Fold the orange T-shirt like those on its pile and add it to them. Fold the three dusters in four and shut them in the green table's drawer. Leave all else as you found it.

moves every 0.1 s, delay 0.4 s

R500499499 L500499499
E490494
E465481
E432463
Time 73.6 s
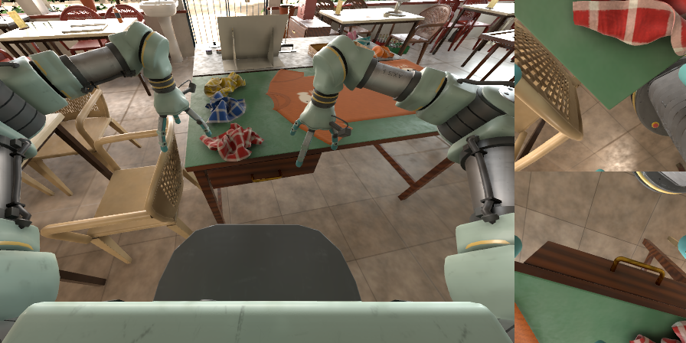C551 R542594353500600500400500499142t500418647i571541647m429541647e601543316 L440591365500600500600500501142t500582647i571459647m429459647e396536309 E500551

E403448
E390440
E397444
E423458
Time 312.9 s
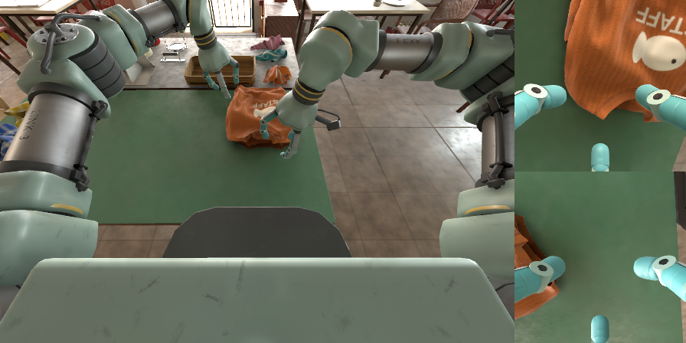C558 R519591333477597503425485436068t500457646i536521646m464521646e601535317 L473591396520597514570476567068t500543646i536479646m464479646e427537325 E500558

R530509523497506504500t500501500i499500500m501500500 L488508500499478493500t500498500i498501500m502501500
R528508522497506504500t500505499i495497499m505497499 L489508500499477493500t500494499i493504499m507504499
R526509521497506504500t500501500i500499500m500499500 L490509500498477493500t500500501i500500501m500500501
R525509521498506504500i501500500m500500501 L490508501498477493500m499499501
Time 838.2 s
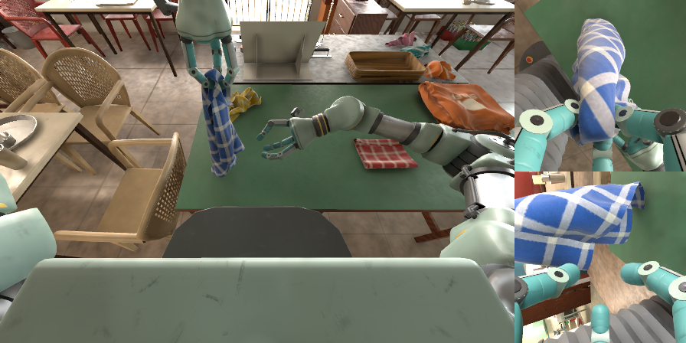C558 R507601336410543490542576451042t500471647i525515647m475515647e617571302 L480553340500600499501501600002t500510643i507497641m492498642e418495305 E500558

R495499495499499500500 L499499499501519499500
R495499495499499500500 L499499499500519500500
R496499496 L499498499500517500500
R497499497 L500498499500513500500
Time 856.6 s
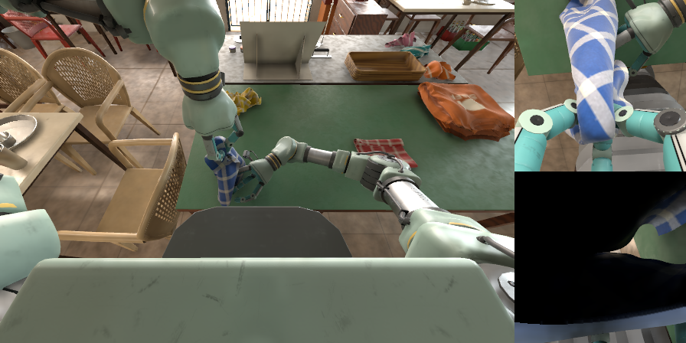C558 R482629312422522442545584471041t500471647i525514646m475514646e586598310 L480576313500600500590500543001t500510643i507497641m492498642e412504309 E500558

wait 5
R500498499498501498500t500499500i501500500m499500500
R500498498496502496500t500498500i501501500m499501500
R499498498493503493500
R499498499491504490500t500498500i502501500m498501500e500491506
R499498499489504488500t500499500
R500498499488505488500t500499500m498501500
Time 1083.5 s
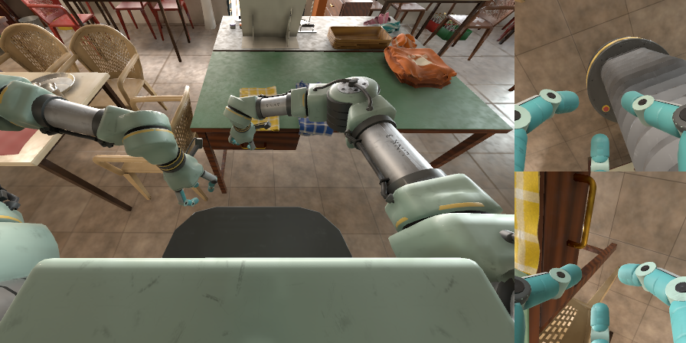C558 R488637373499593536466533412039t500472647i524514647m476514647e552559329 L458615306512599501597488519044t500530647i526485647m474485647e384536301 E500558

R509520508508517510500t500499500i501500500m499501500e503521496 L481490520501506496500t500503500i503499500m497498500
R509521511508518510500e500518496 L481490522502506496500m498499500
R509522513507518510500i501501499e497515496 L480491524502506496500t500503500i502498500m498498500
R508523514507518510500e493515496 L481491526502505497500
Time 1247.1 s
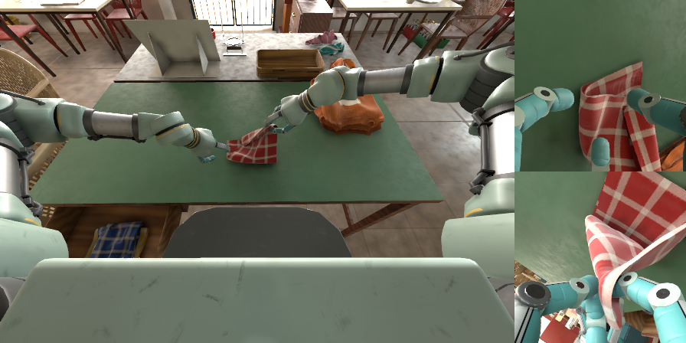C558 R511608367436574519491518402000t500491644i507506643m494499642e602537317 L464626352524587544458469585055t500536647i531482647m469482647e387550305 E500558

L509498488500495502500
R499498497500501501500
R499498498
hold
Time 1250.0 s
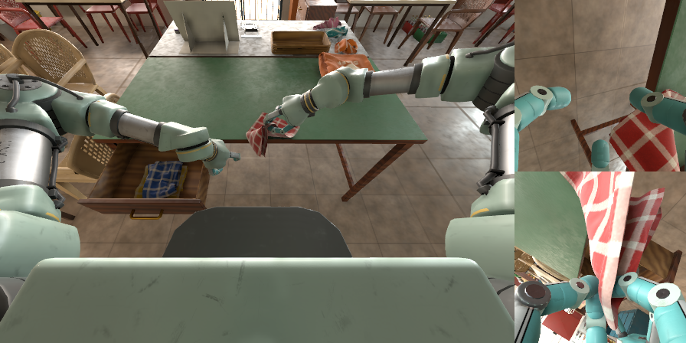C558 R511604365433571523483515403000t500491644i507506643m494499642e605535316 L472626343512588546446467577060t500538647i533481647m467481647e400550316 E500558

hold
hold
hold
hold
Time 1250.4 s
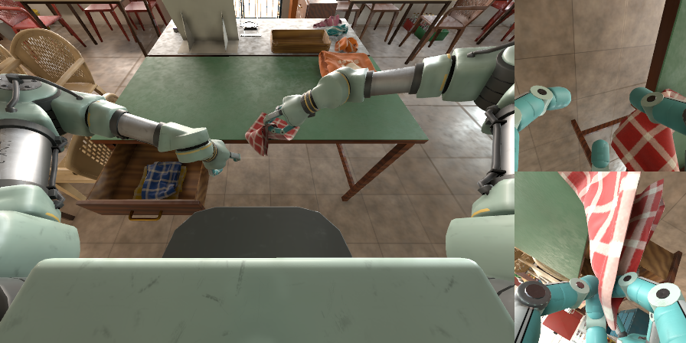C558 R511604364433571522483514403000t500491644i507506643m494499642e604535314 L471626341511588546446467577060t500538647i533481647m467481647e399550314 E500558

hold
hold
hold
hold
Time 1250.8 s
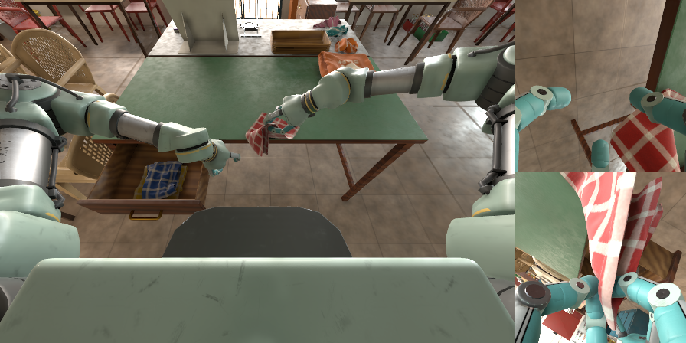C558 R511604364433571522483514403000t500491644i507506643m494499642e604535315 L472626342511588546446467577060t500538647i533481647m467481647e399550314 E500558

hold
hold
hold
hold
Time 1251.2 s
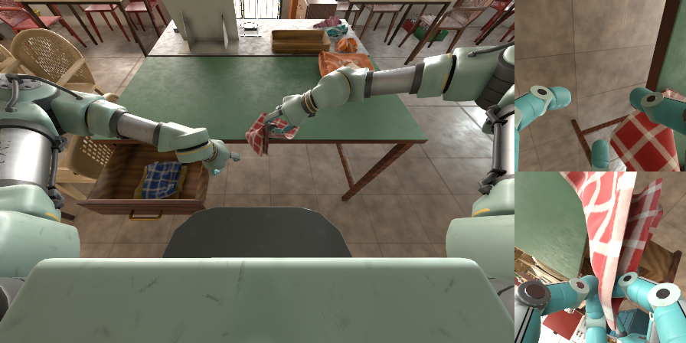C558 R511604364433571522483514403000t500491644i507506643m494499642e604535315 L472626342511588546446467577060t500538647i533481647m467481647e399550314 E500558

L507500498501498501500
L516502498503496502500
L528506498504494503500e547498524
L536508499506492504500e570483531
L540509499507490504500
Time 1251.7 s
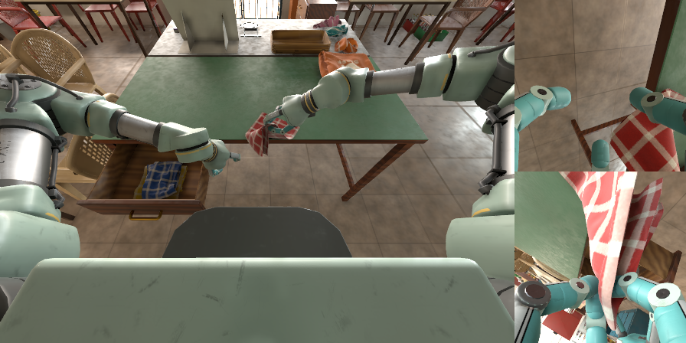C558 R511604364433571522483514403000t500491644i507506643m494499642e604535315 L472626342511588546446467577060t500538647i533481647m467481647e399550314 E500558

L540508499507489505500t500501500m499499500
L538508499507489505500
L535508498507489504500
L533507499507490503500
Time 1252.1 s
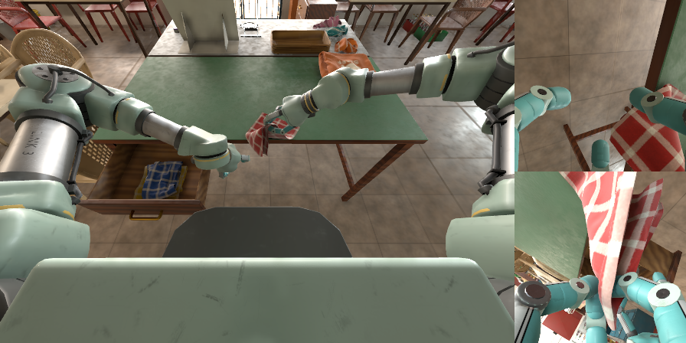C558 R511605364433571522483514403000t500491644i507506643m494499642e604535315 L482629342504586551441461571060t500538647i533481647m467481647e419547323 E500558

L531507502506491502500t500501500i501499500
L531507506506492501500
R499498498 L530508510505492500500
L527507513506492500500
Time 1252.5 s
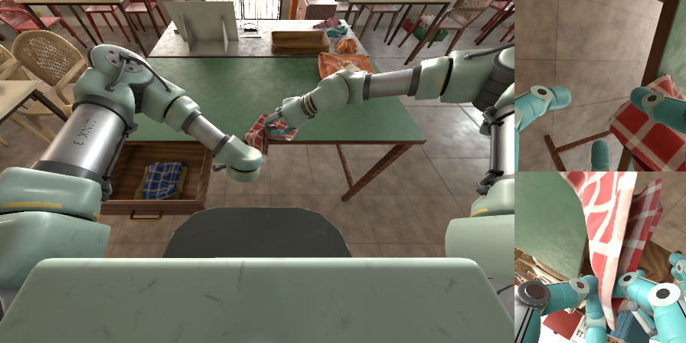C558 R511606364433570522483514403000t500491644i507506643m494499642e604536315 L492633342494582557436453561061t500539647i533481647m466480647e438545328 E500558

L523506515505492500500i501500500
L516503516505494500500
L509502516504495499500
L502501516
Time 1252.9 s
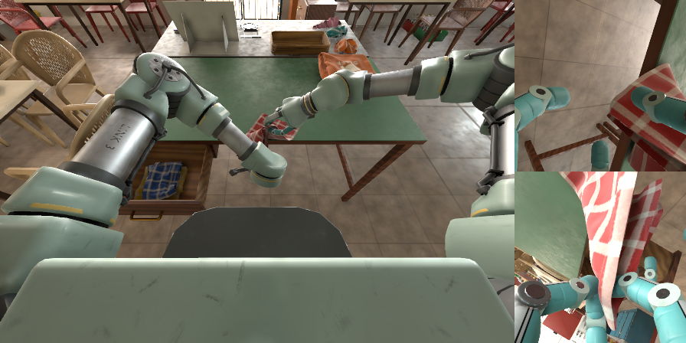C558 R511606364433571522483514403000t500491644i507506643m494499642e604535315 L502635345487578561431449551062t500540647i534480647m466480647e454549328 E500558

L498500516
L496499516
L495499516
L494499514
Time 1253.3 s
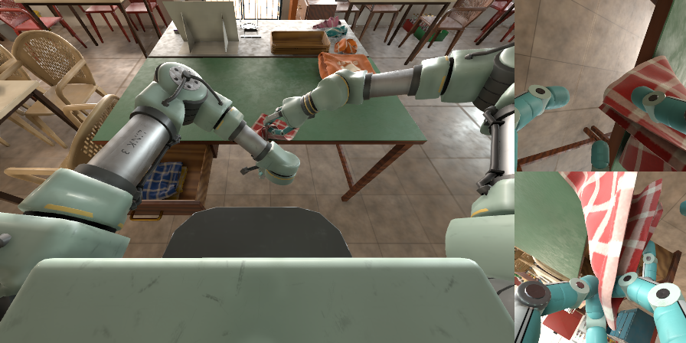C558 R510605364433570522483514403000t500491644i507506643m494499642e604535315 L507637350482575564428446543063t500540647i534480647m466480647e461552327 E500558

L493499513t500499500i499500500
L491498511
L490498510m502501500
L489498509t500499500m501500500
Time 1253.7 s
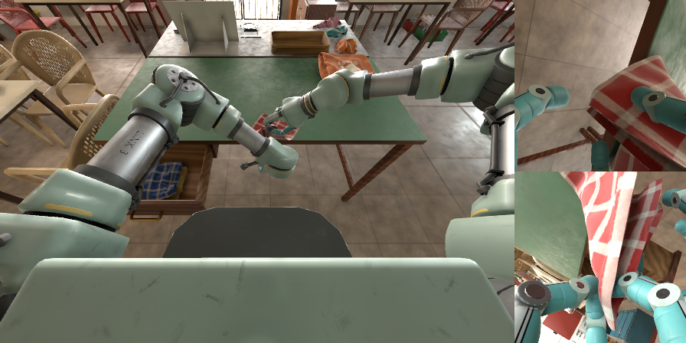C558 R510605364433571522483514403000t500491644i507506643m494499642e604535315 L506637356482575564427446543063t500540647i534480647m466480647e460553327 E500558

L488498508
L489499506
L491499504
L493499502
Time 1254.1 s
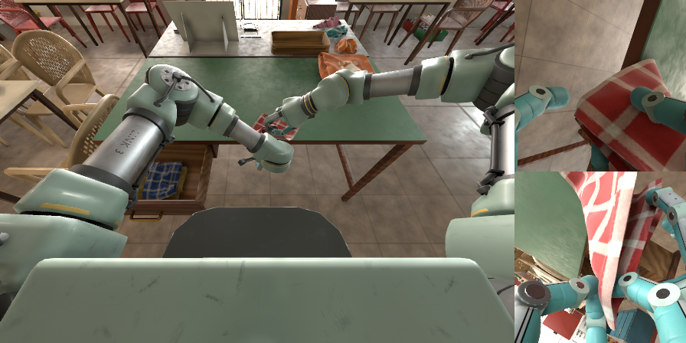C558 R511605364433570522483514403000t500491644i507506643m494499642e604535315 L504637360482575564427446543061t500539647i534480647m467481647e457553328 E500558

hold
hold
hold
hold
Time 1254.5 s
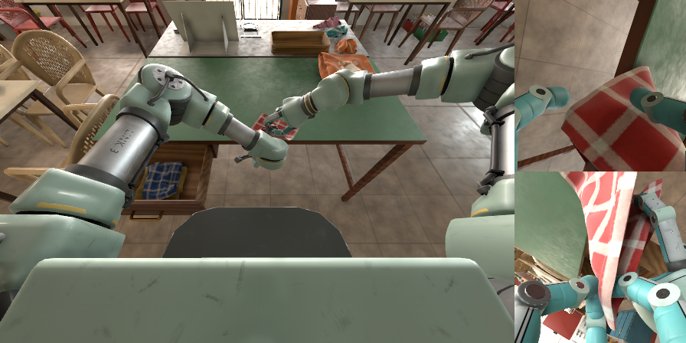C558 R511605364433571522483514403000t500491644i507506643m494499642e604535315 L501637362482575564427446543061t500538647i534480647m467481647e453553328 E500558

hold
hold
L498498499
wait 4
Lt500497499i496502499m504503499
Lt500489497i487508496m514508496
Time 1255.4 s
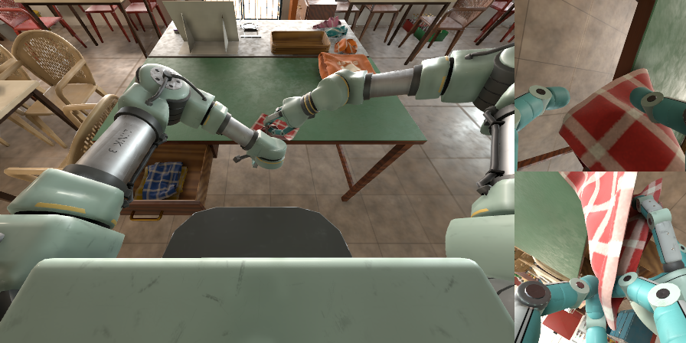C558 R511605364433570522483514403000t500491644i507506643m494499642e604535315 L500637362482575564427446543061t500538647i534480647m467481647e452553328 E500558

Lt500496499i495503499m505503499
Lt500488497i486508496m514508495
Lt500501501i501500501m499500501
L500499499t500496500i494504499m506504499
Lt500503502i503498502m497498502
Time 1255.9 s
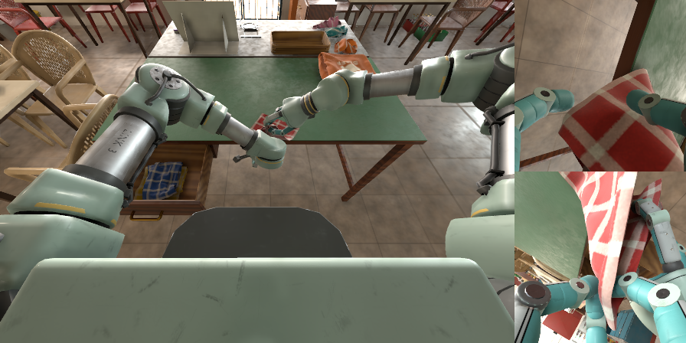C558 R511605364433570522483514403000t500491644i507506643m494499642e604535315 L500637362482575564427446543046t500532645i527484645m474485645e452553328 E500558

Lt500495500i494503499m506503499
L500499499t500501501i504497502m495497502
Lt500500501i500500501m500500501
Lt500494498i492505497m508505497
Lt500500501i500500501m500500501
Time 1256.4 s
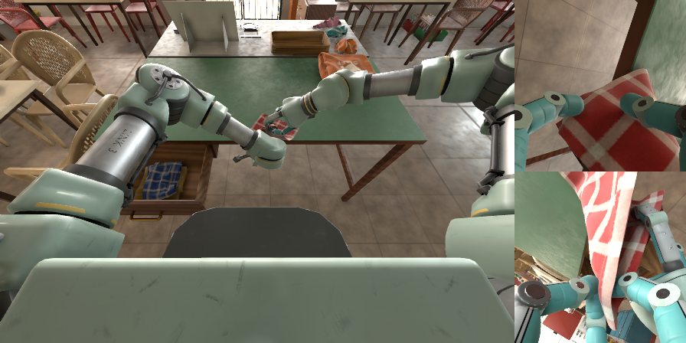C558 R511605364433571522483514403000t500491644i507506643m494499642e604535315 L500637362482575564427446543036t500529646i522487645m479488645e452553328 E500558

L500499499t500490496i489507495m511507495
Lt500500501i503498502m496498502
Lt500494498i493504497m507504497
Lt500503502i506497503m494496503
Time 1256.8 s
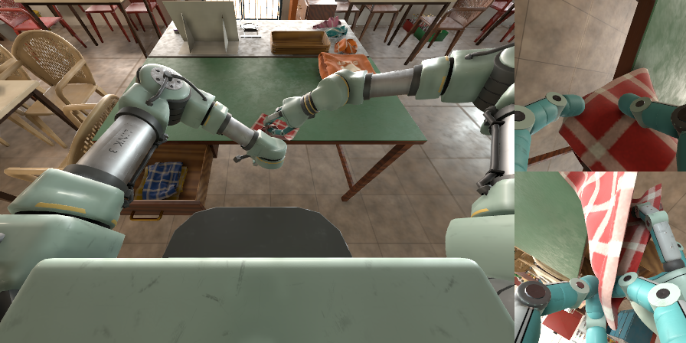C558 R511605364433570522483514403000t500491644i507506643m494499642e604535315 L500637362482575564427446543029t500525645i519489644m482490644e452553328 E500558

Lt500496499i494503498m506503498
Lt500501502i503498503m496498503
Lt500495499i493504498m507504498
Lt500487494i484510491m517510491
L500498499t500501501i501499501m499499501
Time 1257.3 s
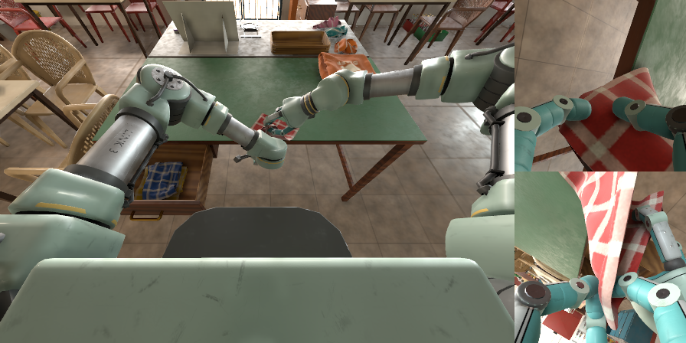C558 R511605364433570522483514403000t500491644i507506643m494499642e604535315 L500637362482575564427446543021t500521645i515491644m485491644e453553328 E500558

Lt500496499i496502498m504502498
Lt500492497i489505494m510505494
Lt500488495i486508492m514508492
Lt500484491i480511486m520511486
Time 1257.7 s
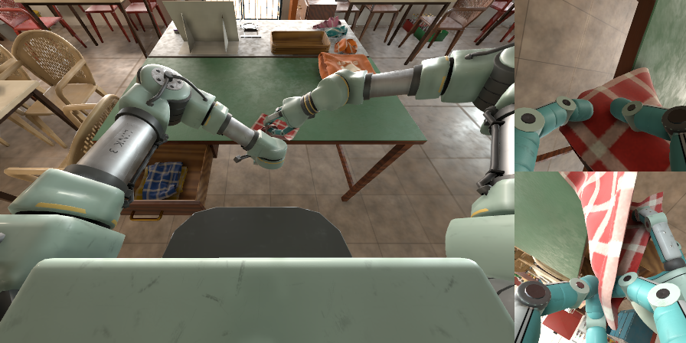C558 R511605364433570522483514403000t500491644i507506643m494499642e604535315 L500637362482575564427446543011t500516644i511494643m490494643e453553328 E500558

Lt500485491i479510485m522511485
L500499499t500481488i475512480m526513479
Lt500480486i474513478m527514477
Lt500479486m528514477
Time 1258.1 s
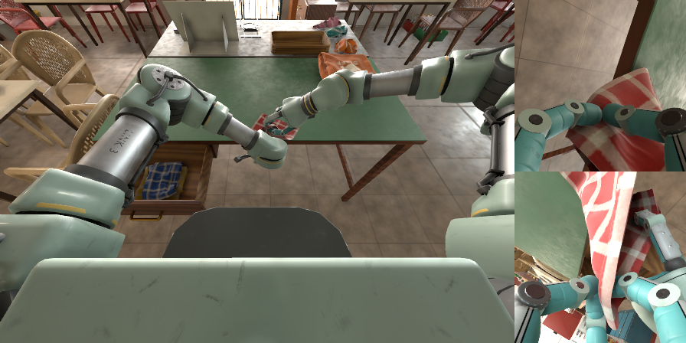C558 R511605364433570522483514403000t500491644i507506643m494499642e604535315 L500637362482575564427446543002t500510642i508498641m492497642e453553328 E500558

Li474513478
L500499499
hold
hold
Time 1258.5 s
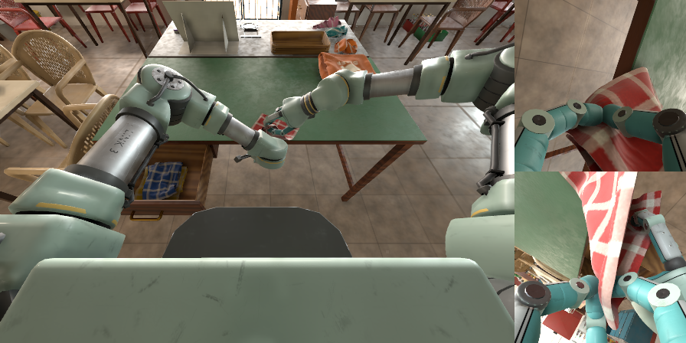C558 R511605364433571522483514403000t500491644i507506643m494499642e604535315 L501637362482575564427446543000t500509642i506499641m492498642e453553328 E500558

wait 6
L495496499500503502500
R499497499 L489492500499506504500
R499495499500501499500 L481487501497511506500
R499494499500502499500 L476484502496514507500
R498493499 L474482502495517508500
R498493499500502499500 L474480502494518509500
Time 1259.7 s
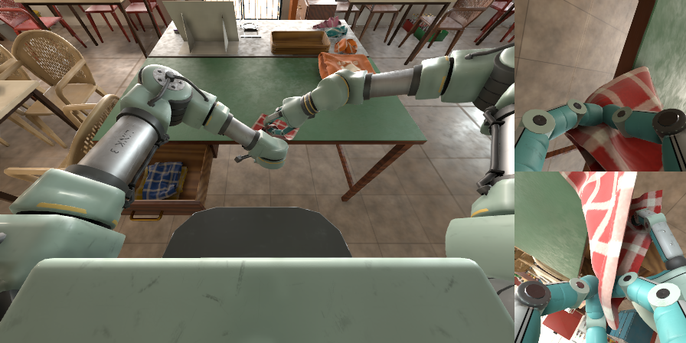C558 R511605364433570522483514403000t500491644i507506643m494499642e604535315 L501637362482575564428446543000t500509642i506499641m492498642e453553328 E500558

R499492499500502498500e496496500 L477479501494518510500
R499492499 L480479501495518510500
R499492499500502498500 L483479501495518510500
R498490499501501498500 L484477501496518509500
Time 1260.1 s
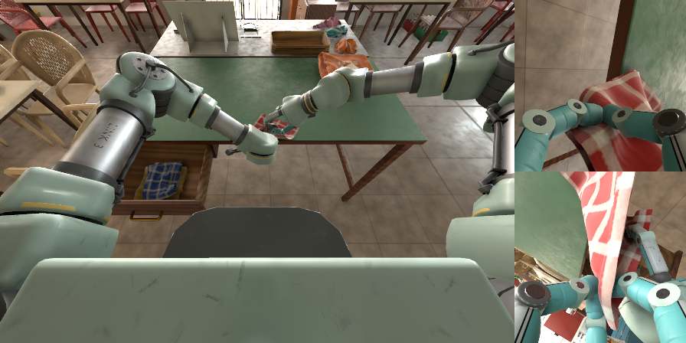C558 R511604364433571523481514403000t500491644i507506643m494499642e604534315 L494633363486576564439443554000t500509642i506499641m492498642e445547328 E500558

R498490499501501497500 L486477501496518509500
R498490499501501497500 L486477500496518509500
R499490500 L487477501496518510500e485473492
R499490500501501498500 L489477501496519510500e486473491
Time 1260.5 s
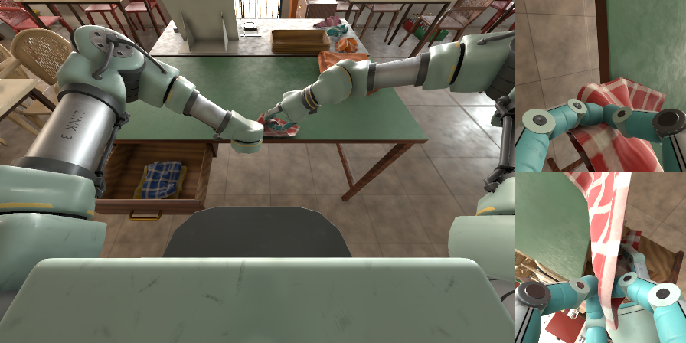C558 R511600365435572524480514403000t500491644i507506643m494499642e603529314 L488625364490578561458441569000t500509642i507499641m492497642e437537327 E500558

R499489500501502498500 L490476501496519509500e487473490
R498489499501502497500 L491476500495518509500
R498488499 L491475500495518509500
R498488499501501497500 L491474500496518509500
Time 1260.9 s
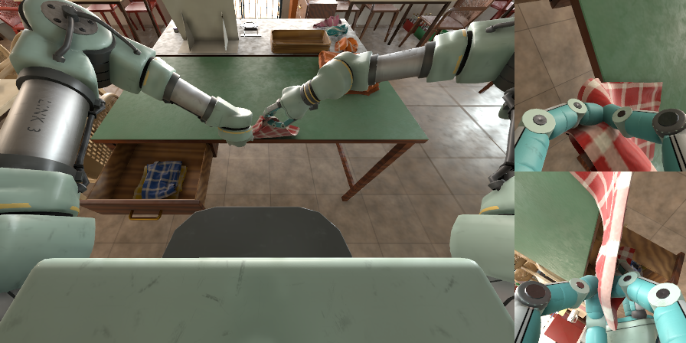C558 R511598365438574526479516404000t500491644i507506643m494499642e602525314 L484618364494581559479441578000t500509642i507499641m493497642e430529325 E500558

R499487499501501497500 L492473501496519509500
R499486499501502497500 L493472501497519509500i473511478
R498486499501502497500 L493471501497519509500e487480488
R498485499501502496500 L494470501497519508500e485485489
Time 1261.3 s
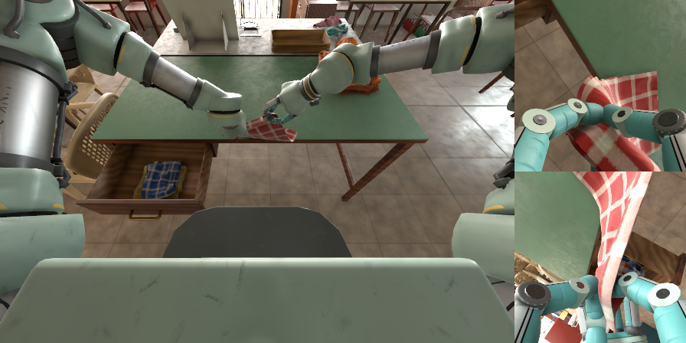C558 R510594365440575528478517404000t500491644i507506643m494499642e600521314 L481610365498583555502445583000t500509642i507500641m493497642e426519321 E500558

R498484499501502496500 L494469501497519508500e485487489
R498483500501502496500 L494468501497520508500e488485488
R498483500501502496500 L494467501496520508500e491481486
R498482500501503497500 L495466501497520508500
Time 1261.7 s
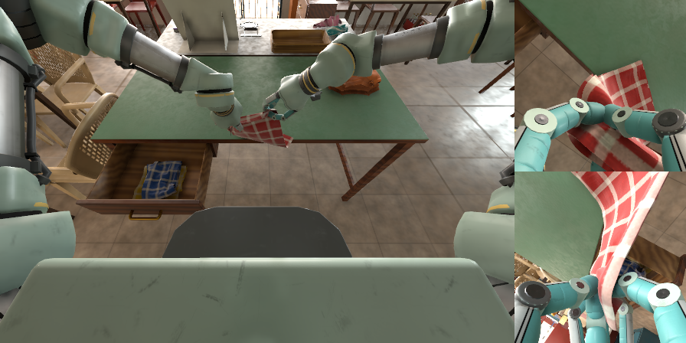C558 R510590366443576529477519405000t500491644i507506643m494499642e598517313 L479602365501585552526449582000t500509642i507501641m493497642e423511317 E500558

R498480499501503497500 L495465501497519508500
R499479499501503497500 L495466500497519507500
R498478498501502496500 L495466499497516506500
R498476497500502495500 L494467498497512504500
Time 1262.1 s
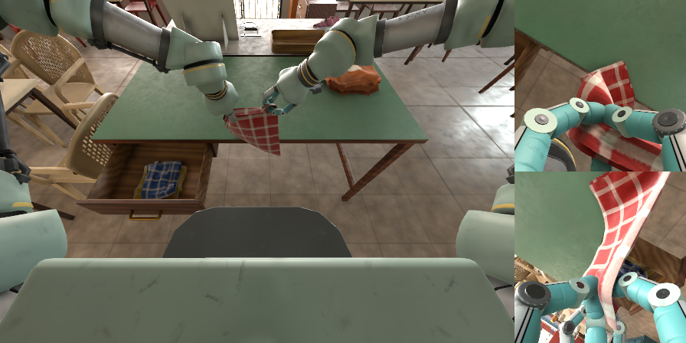C558 R510586366447579531476521405000t500491644i507506643m494499642e596512312 L477592366504587548547456576000t500509642i507501641m493497642e419506312 E500558

R497474496500502495500 L494466497497509503500
R497471495500503495500 L494466496497508502500m528515476
R497469494500503495500 L494466495497507502500
R497469493500503495500 L494467494497507502500
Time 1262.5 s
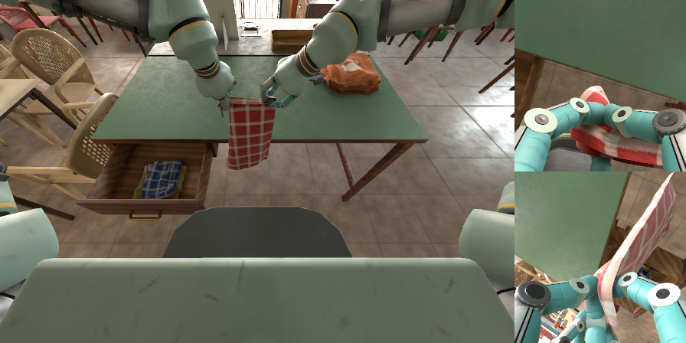C558 R509579366450580534474523406000t500491644i507506644m494499642e593506310 L476582366506590544566463566000t500509643i507502641m493497642e416499308 E500558

R498472494500503496500 L494471494497505502500
R498477494500502497500 L495477494498504502500t500478485
L496485496
R501492497 L498492498499501501500
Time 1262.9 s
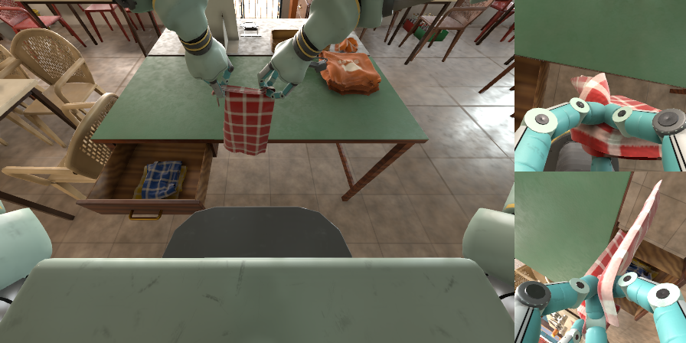C558 R508570365456583535472525407000t500491644i507506644m494499642e589498307 L474570365508591540574467559000t500509643i507502641m493497642e414494302 E500558

hold
hold
L499499498500500500500
L498499498
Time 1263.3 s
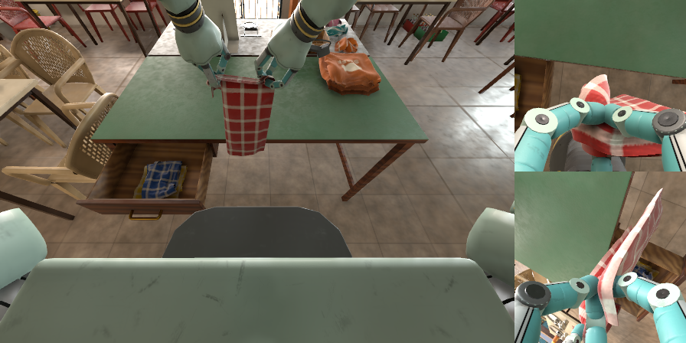C558 R507563364459584536471526408000t500491644i507506644m494499642e588494305 L473563364508592538577470557000t500509643i506502641m492497642e413492301 E500558

hold
hold
hold
hold
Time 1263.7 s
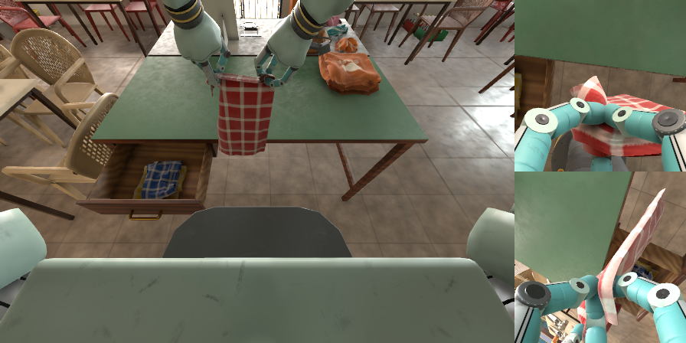C558 R507563364459584536471526408000t500491644i507506644m494499642e588494305 L473563364508593537577471557000t500509643i507502641m492497642e413492300 E500558

hold
hold
hold
hold
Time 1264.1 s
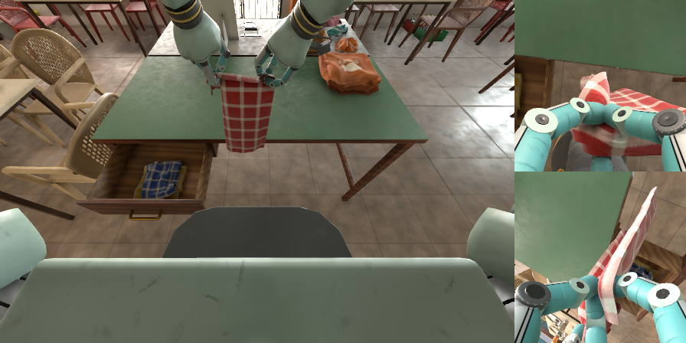C558 R507562364459584536471526408000t500491644i507506644m494499642e588494305 L473562364508593537577470556000t500509643i506502641m492497642e413492300 E500558

hold
hold
hold
hold
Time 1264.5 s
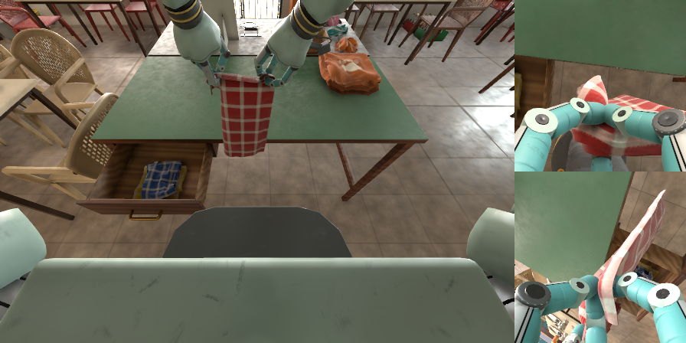C558 R507562364459584536471526408000t500491644i507506644m494499642e588494305 L473562364508593537577470556000t500509643i506502641m492497642e413492300 E500558

hold
hold
hold
hold
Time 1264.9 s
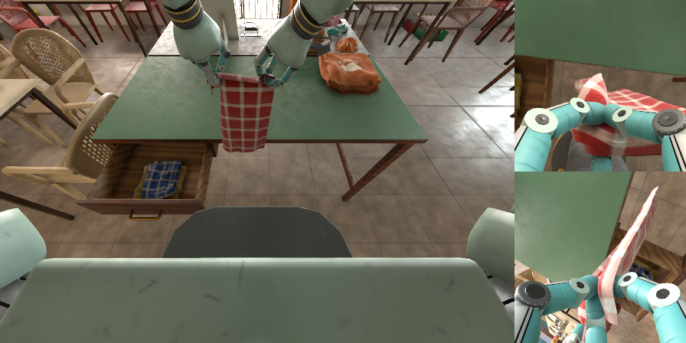C558 R507562364459584536471526408000t500491644i507506644m493499642e588494305 L473562364508593537577470556000t500509643i506502641m492497642e413492300 E500558

hold
hold
hold
hold
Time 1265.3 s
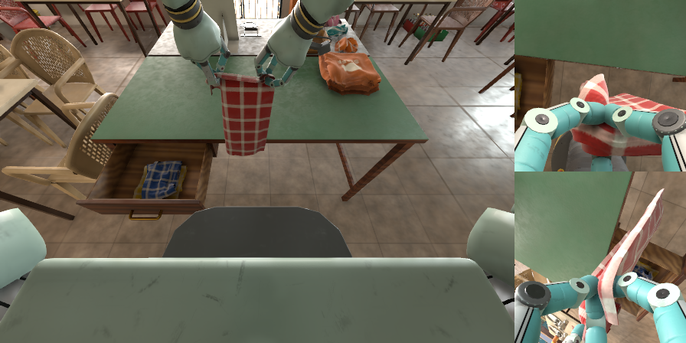C558 R507562364459584536471526408000t500491644i507506644m493499642e588494305 L473562364508593537577470556000t500509643i506502641m492497642e413492300 E500558

hold
hold
hold
hold
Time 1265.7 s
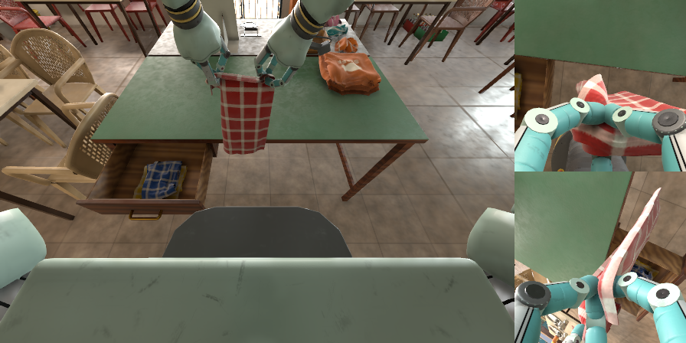C558 R507562364459584536471526408000t500491644i507506644m493499642e588494305 L473562364508593537577470556000t500509643i506502641m492497642e413492300 E500558

hold
hold
hold
B500502500
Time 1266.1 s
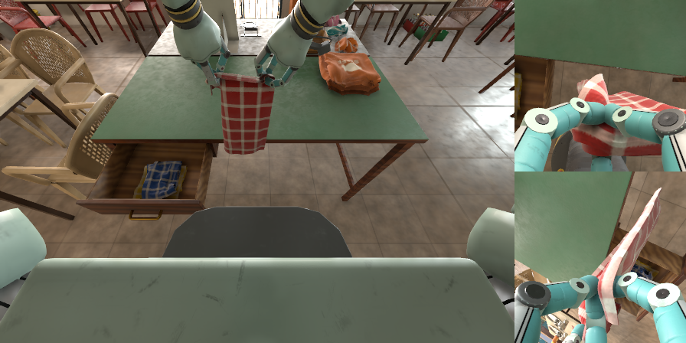C558 R507562364459584536471526408000t500491644i507506644m493499642e588494305 L473562364508593537577470556000t500509643i506502641m492497642e413492300 E500558

B499507500
R501500499 B498515500
B497524500
B497533500
